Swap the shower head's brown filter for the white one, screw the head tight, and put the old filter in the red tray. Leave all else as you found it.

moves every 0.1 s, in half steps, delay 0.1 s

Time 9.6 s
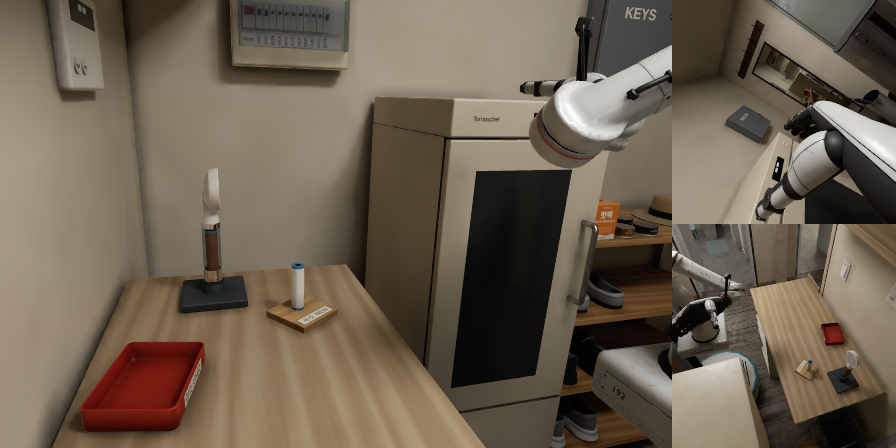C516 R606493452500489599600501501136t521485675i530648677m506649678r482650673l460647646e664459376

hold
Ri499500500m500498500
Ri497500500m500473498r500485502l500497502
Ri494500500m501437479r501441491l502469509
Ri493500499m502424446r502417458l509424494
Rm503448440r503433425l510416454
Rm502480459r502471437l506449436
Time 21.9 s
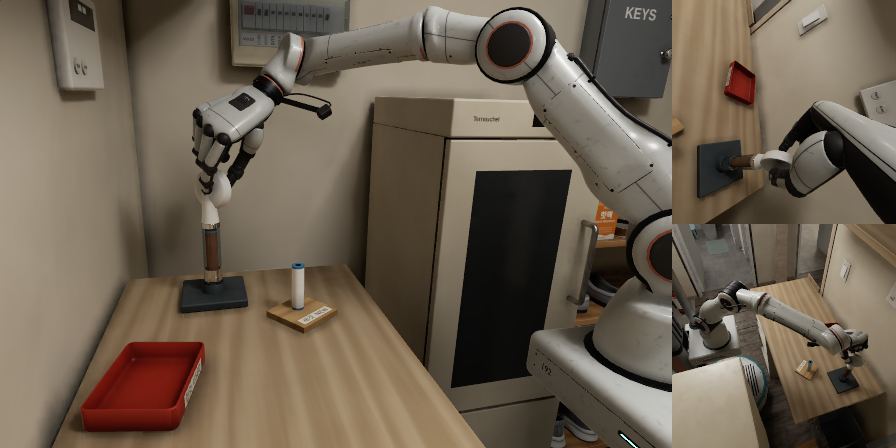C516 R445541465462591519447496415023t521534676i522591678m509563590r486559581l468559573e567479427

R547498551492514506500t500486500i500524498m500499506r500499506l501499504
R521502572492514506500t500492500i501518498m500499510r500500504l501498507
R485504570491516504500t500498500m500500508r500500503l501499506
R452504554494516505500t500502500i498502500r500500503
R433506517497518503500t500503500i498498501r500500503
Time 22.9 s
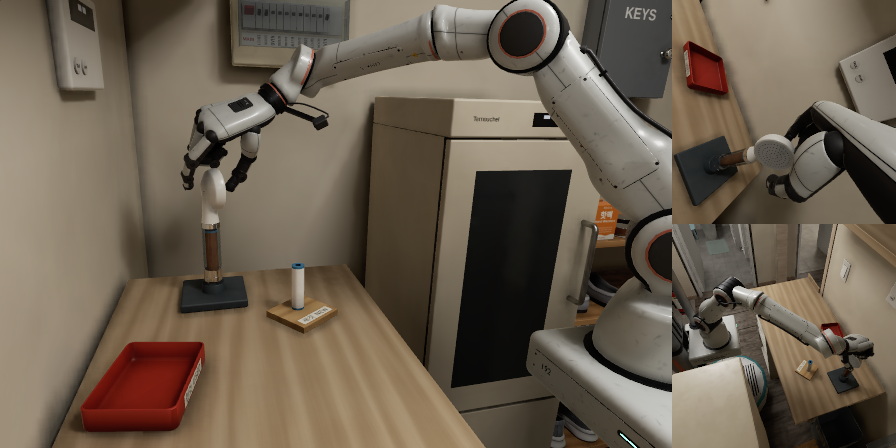C516 R441542469462590522426484434044t521523676i520613678m509562605r486557594l469556584e571476425

R577496485501516502500i501498500
R572498518500514500500
R544498550499514498500
R511500569499514498500i500495500
R471500563499514498500
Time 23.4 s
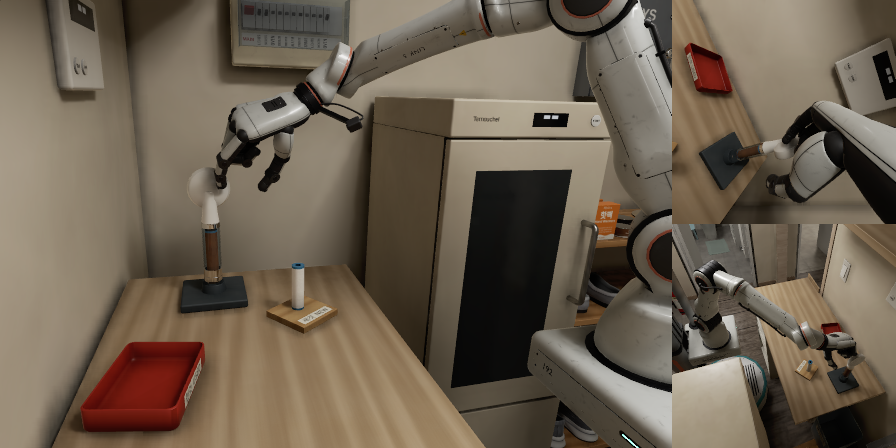C516 R457541472464589528417484446042t521523676i522611678m509562605r486557594l469556584e586464416

R443500534499514498500i500498500
R430498494502516499500
R433498458503516501500i499503500
R460498426503516501500i499504500
R496496414503514501500i500504500
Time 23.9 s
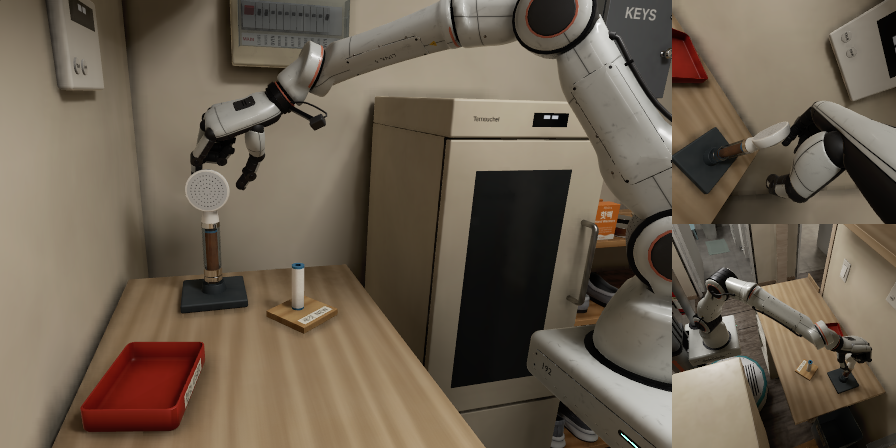C516 R442542472471590532410485460041t521523676i521609678m509562605r486557594l469556584e577469417

R536492425503514501500
R564494447501514502500
R573496487501514502500
R567498527500514500500
R536498556499514498500i500498500
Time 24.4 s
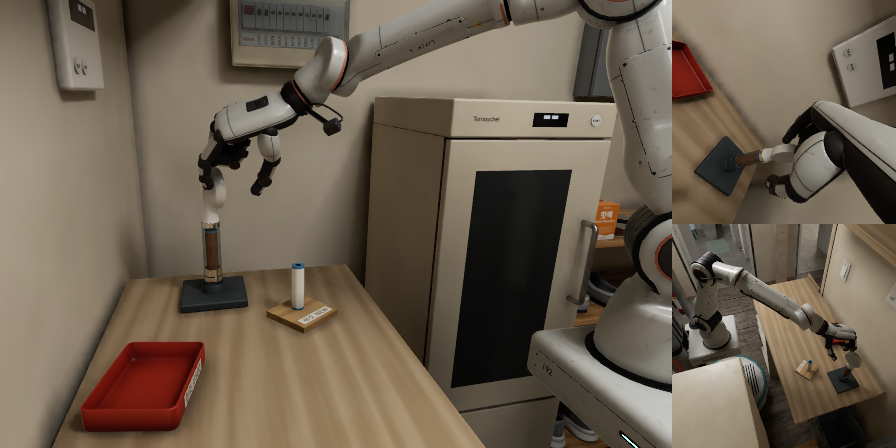C516 R455541462473589537406484472044t521522676i521613678m509562605r486557594l469556584e590461407

R503500571499516498500i500497500
R464502558499516498500i500498501
R436500529501514497500
R427498489502514499500
R435500453502516499500i499504500
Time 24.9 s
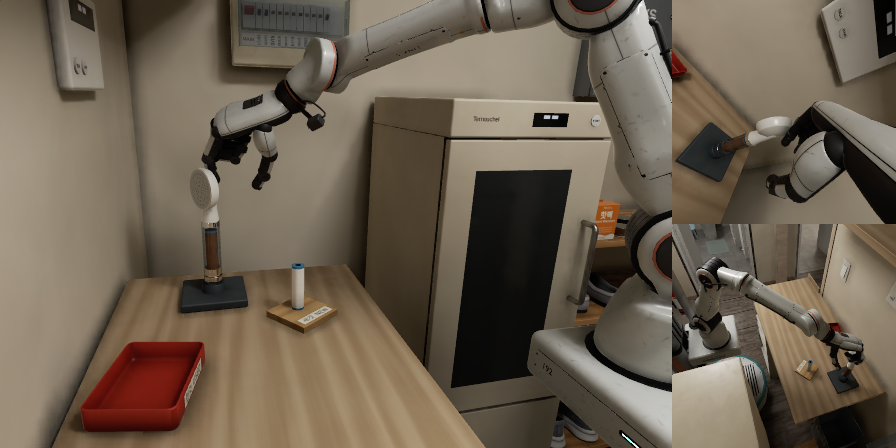C516 R449541475480590539402485485041t521523676i522607679m509562605r486557594l469556584e584464412

R466496423503516501500i500503500
R496494414503514501500
R518492428501514497500
R524492456501514493500t500504500i500499499
R502494490502514490500t500509500
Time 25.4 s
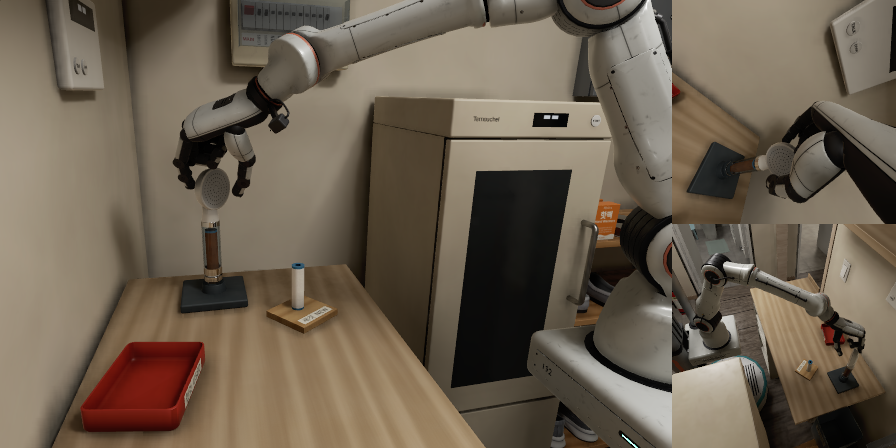C516 R445541458488590542401487500043t521523676i521612679m509562605r486557594l469556584e582464405

R478496514500514489500t500503500i500496499
R470500527500508489500t501511499i502486499m500500498r500500497l501500498
R478498530500502489500t502521496i503475496m500499495r500500496l501501496
R485496526500500489500t500502500i500500501m499500501r500500501l500500501
R487496521500500491500t499495501i498504501
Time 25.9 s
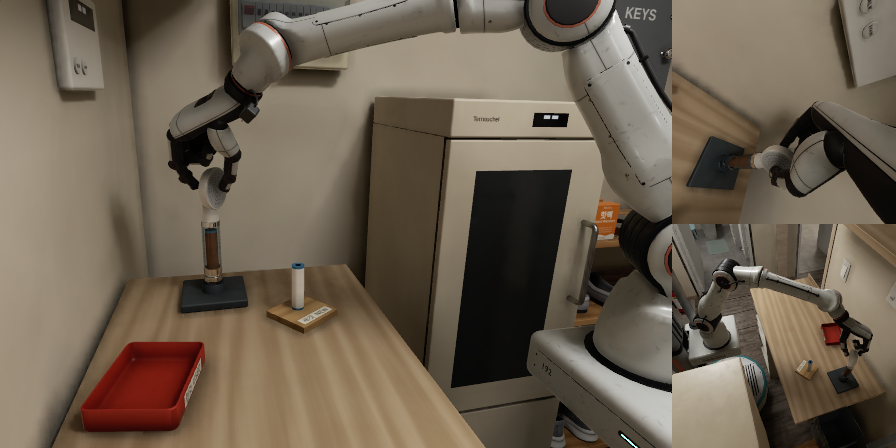C516 R440540463501591542400497508014t523542674i523594676m509561602r486557591l470556582e573469407

R494498511t500504500i500494499m500501500r500501500l501500500
Rt501520496i502478495m500500495r500500496l501501496
Rt499498501i499502501m500500501r500500501l500500501
R500496500t499493501i498510502
Rt499492501i498511502l500500502
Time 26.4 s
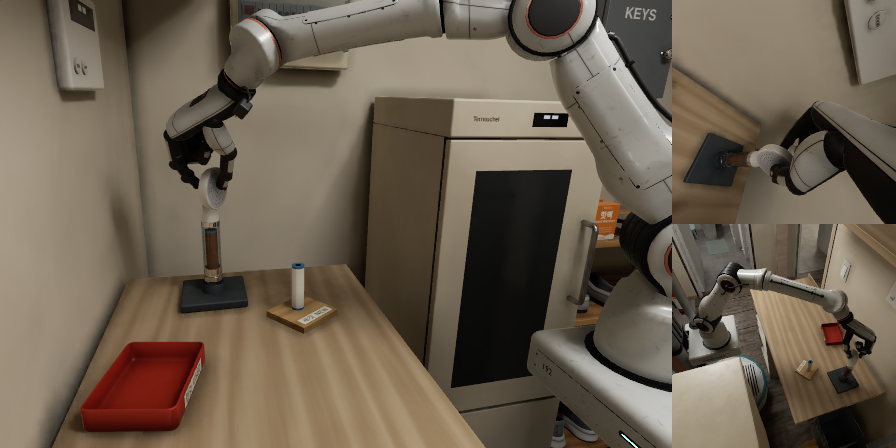C516 R439540465503590542400500508021t521537676i522596677m509562604r486557593l470556584e569472409

R503498501500506500500i499503501l501500501
R503496503500512500500t500499500
R503494501500516500500t500501500i500499500
R503496501500520500500
R503496501500518500500
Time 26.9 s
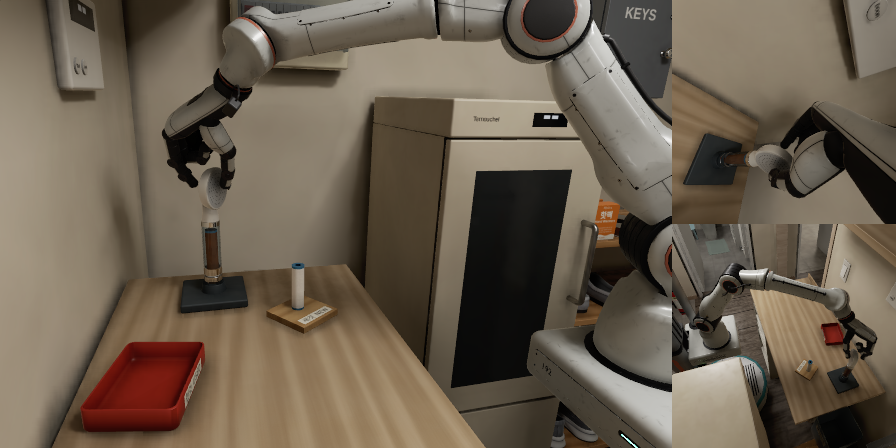C516 R439540466509591541402500520026t521534677i522599678m509562605r486557594l470556585e566473408

R501496502501516502500t500503500i500496500
R503498501t500505500i500495500
R502500499502502499500i500494500
Rt500504500i500494500
R502500499t500504500i500494500
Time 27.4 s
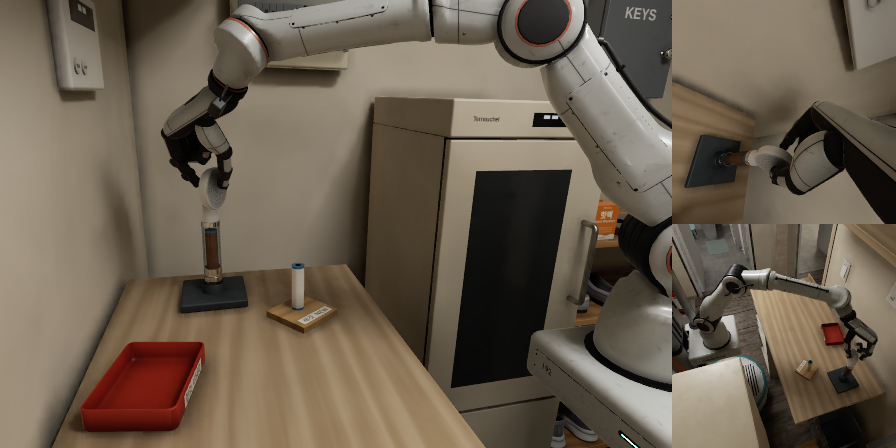C516 R439540466511591541404500527017t521539677i522593678m509562605r486557594l470556585e565474408

Rt500499500i500494500
Ri500494500
Ri500494500
R504498498500498500500t500503500i500497499
R506498499500484500500t501509498i501492497m500500498r500500497l500500498
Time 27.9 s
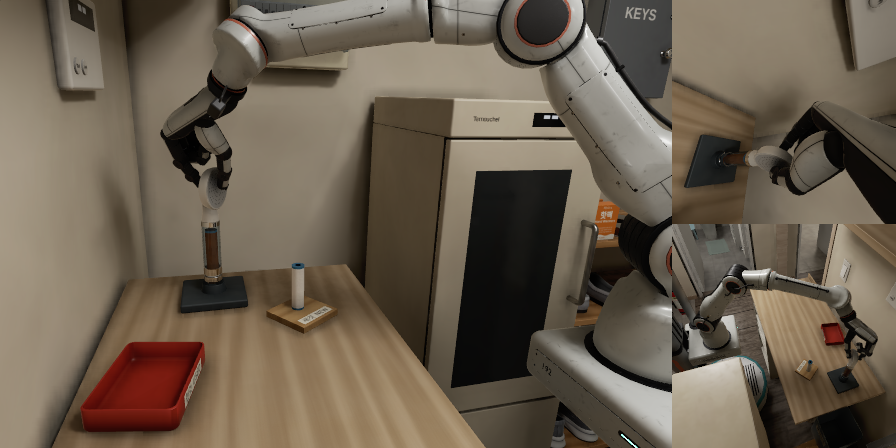C516 R439540466511590541404500526015t521538677i522586679m509562605r486557594l470556585e565474408

R507498501500470500500t501514497i502487495m500500495r500500496l500500496
R509498500500464500500t501515496i502485495r500500496l501500496
R509496500498464501500i503485495m500500495r500500496l501501496
R507496501498464501500m500500496r500500496l501501496
R507496501498464501500m500500496r500500496
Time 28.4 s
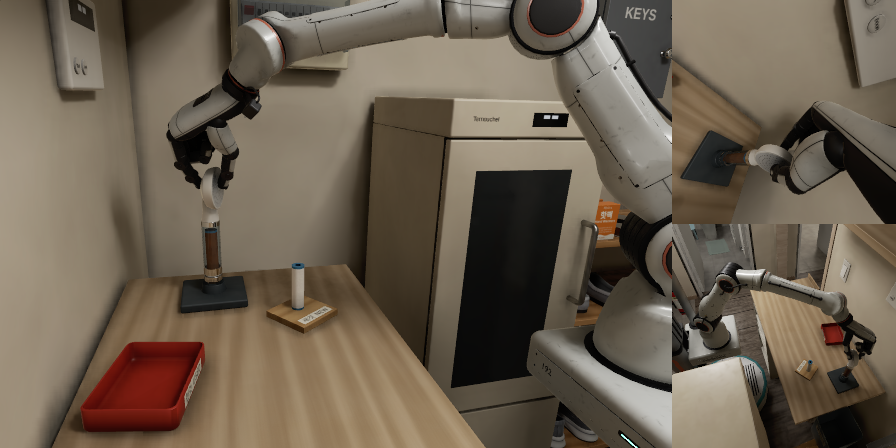C516 R440540466498590543400500495012t522541676i523586678m509563598r486557588l470557579e571471410

R507498501498464501500m500500496r499501496l500501497
R507498501498464501500m500500496r499501496l500501497
R508498503497464499500m500500496r500501496l500501497
R508498503499462498500m500500496r500501497l500501497
R508498503500462500500m500501496r500501497
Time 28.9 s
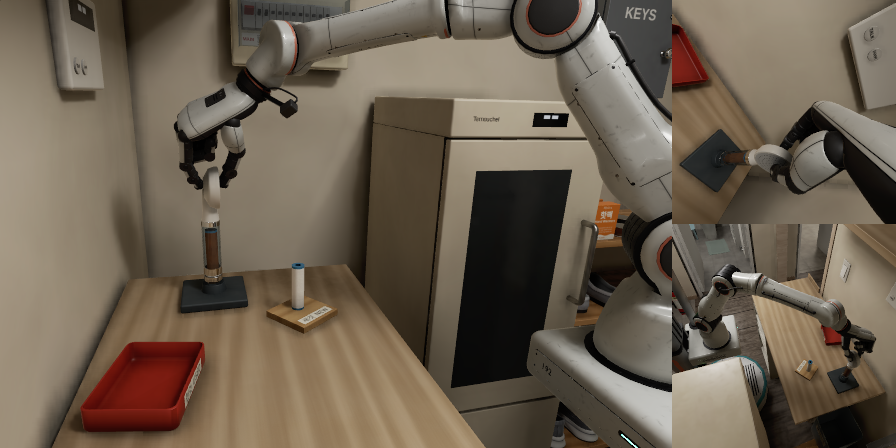C516 R440540467485590540407500464012t522541676i523586678m509563593r486558582l470558574e572470414

R506498504498464501500
R506494504497468499500m500501498r499502499l500501499
R506490504497470499500
R506488504500472500500
R506486504500476500500r500502499
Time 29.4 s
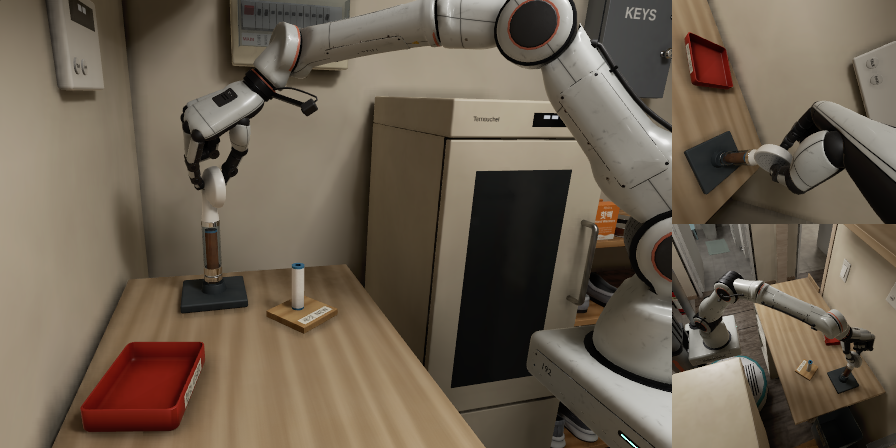C516 R440540467473590533424500435013t523541676i523586678m509564589r486560580l469560572e570474420

R505486502500484500500
hold
hold
R504492498t499510498i501488497
R503498497t499503499i500496499
